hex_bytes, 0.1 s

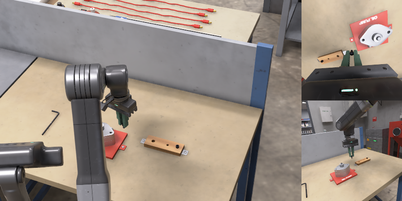R -165 1316 1340, 0 100 0, -81 0 59, 12. Base. Camera 1443, -3 67 74, 100 5 0

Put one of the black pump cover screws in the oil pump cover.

82E8AB8207FB7F564AFEE800800800
